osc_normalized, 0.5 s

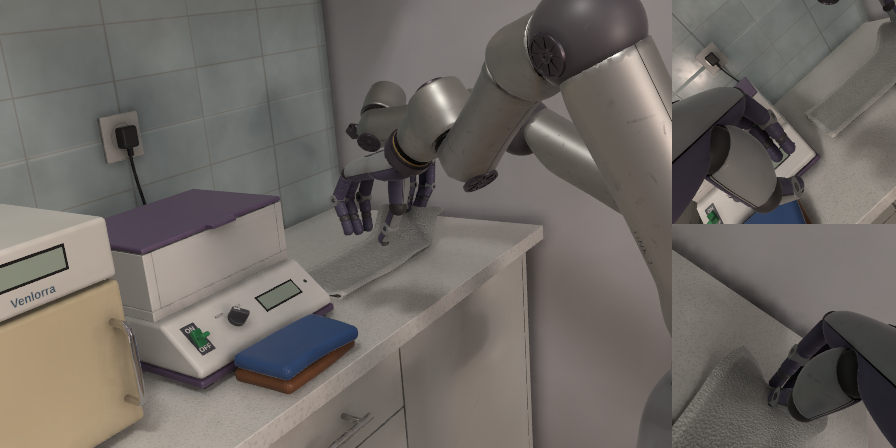R 604 -561 958, 7 4 -100, -24 -97 -5, 0, tips 17 42 137, 23 58 139, 5 57 138, -12 53 134. L 503 -99 1048, 23 -12 -97, -86 44 -26, 26, tips 17 -30 136, 24 -73 138, 6 -73 137, -14 -74 133. Camera 104 892 1368, 40 -87 -27, -91 -39 -10

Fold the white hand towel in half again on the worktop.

[0.103, 0.401, 0.267, 0.143, -0.173, -0.013, 1.00, 0.000, 0.000, 0.000, 0.000, 0.000, 0.000, 0.000, 0.000, 0.000, 0.000, 0.000, 0.000, 0.000, 0.000, 0.000, 0.000, 0.000, 0.000, 0.50, 0.000, 0.000, 0.000, 0.000, 0.000, 0.000, 0.000, 0.000, 0.000, 0.000, 0.000, 0.000]
